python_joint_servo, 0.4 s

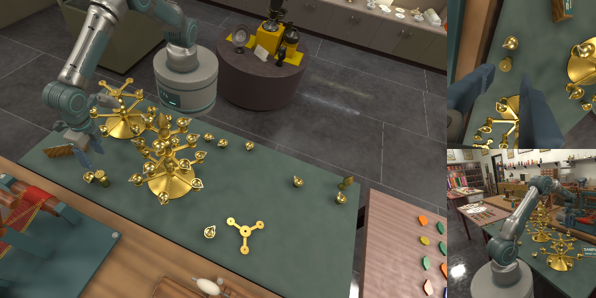R joints -12 43 76 0 62 -95, 668 136 160, -2 -1 -100, -96 -29 2, 49. Torso joints 158. Base. Camera 874 710 878, -53 -26 -81, -54 84 9
arm.servo_j([-0.211, 0.748, 1.321, -0.001, 1.090, -1.652])
arm.gripper.move(0.049)
torso.move(0.158)
base.move(0.000, 0.000, 0.000)

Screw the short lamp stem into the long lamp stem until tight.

arm.servo_j([-0.219, 0.815, 1.276, 0.001, 1.048, -1.662])
